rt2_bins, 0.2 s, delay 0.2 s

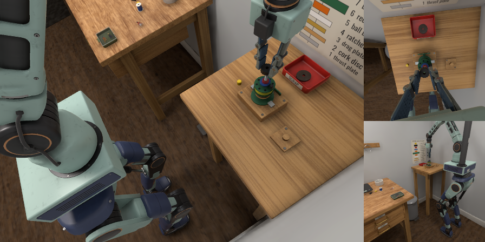R 552 -79 993, 0 0 -100, 17 -99 0, 28. Base. Camera 246 -355 1479, 8 48 -87, 85 -49 -19

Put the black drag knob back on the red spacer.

0 128 128 128 128 128 128 223 128 128 128
